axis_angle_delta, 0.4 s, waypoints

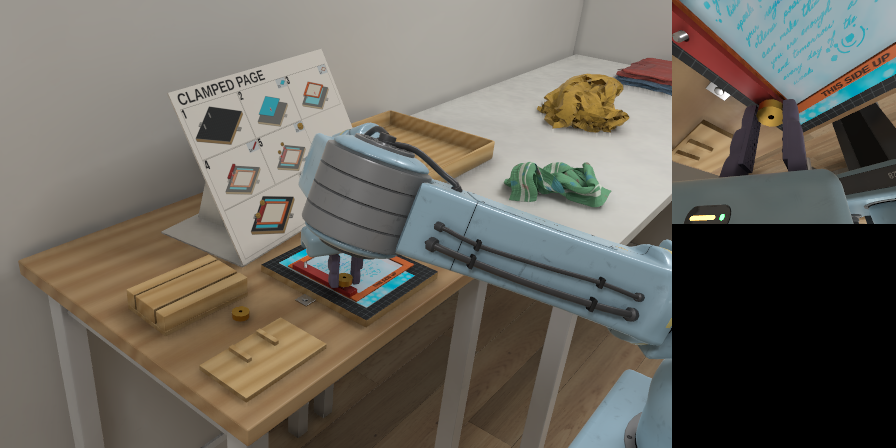R 569 -12 843, 1 0 -100, -49 -87 0, 23. Camera 44 682 1383, 56 -69 -46, -76 -65 5

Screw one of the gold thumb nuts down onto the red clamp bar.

position: -0.4 0.5 -0.1; rotation: 0.00 0.00 -1.00 29.7; gripper: 0.0
